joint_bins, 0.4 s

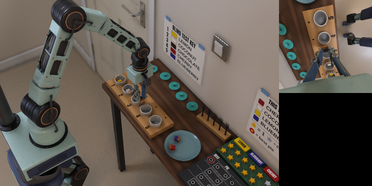R joints -13 26 -14 115 9 40 79, 467 6 920, 1 0 -100, -100 -7 -1, 22. Torso joints 362. Base. Camera -136 -929 2164, 36 57 -74, 83 -56 -2

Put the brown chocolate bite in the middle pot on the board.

112 130 126 127 128 127 157 40 128 128 128 128
